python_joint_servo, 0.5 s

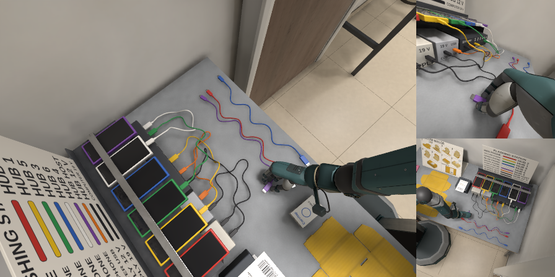R joints -34 72 104 -39 37, 493 334 14, -4 41 -91, 100 10 0, 5, tips 16 33 124, 16 61 125, 7 44 66. Torso joints 815. Base. Camera 538 502 719, 27 -16 -95, -64 -77 -5
arm.servo_j([-0.598, 1.253, 1.809, -0.676, 0.647])
arm.gripper.move(0.005)
arm.move_thumb(0.016, 0.033, 0.124)
arm.move_index(0.016, 0.061, 0.125)
arm.move_middle(0.007, 0.044, 0.066)
torso.move(0.815)
base.move(0.000, 0.000, 0.000)

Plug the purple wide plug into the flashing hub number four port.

arm.servo_j([-0.577, 1.429, 1.790, -1.105, 1.099])
arm.gripper.move(0.000)
arm.move_thumb(0.016, 0.038, 0.122)
arm.move_index(0.016, 0.058, 0.124)
arm.move_middle(0.006, 0.044, 0.065)
